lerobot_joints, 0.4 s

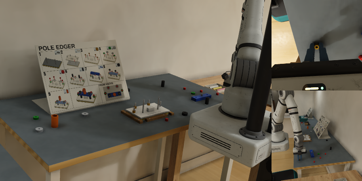R joints 57 30 136 -1 14 40, 256 -302 14, 0 0 -100, 100 -10 0, 12. Torso joints 510. Base. Camera -563 1262 614, 65 -68 -33, -70 -71 8
{"j1.pos": 56.8, "j2.pos": 30.1, "j3.pos": 135.7, "j4.pos": -1.1, "j5.pos": 14.3, "j6.pos": 39.9, "grip.pos": 11, "t1.pos": 509.8, "forward.pos": 0.0, "left.pos": 0.0, "turn_left.pos": 0.0}

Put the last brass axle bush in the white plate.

{"j1.pos": 53.7, "j2.pos": 25.1, "j3.pos": 137.5, "j4.pos": -1.0, "j5.pos": 17.4, "j6.pos": 42.8, "grip.pos": 0, "t1.pos": 509.8, "forward.pos": 0.2, "left.pos": 0.0, "turn_left.pos": 0.0}
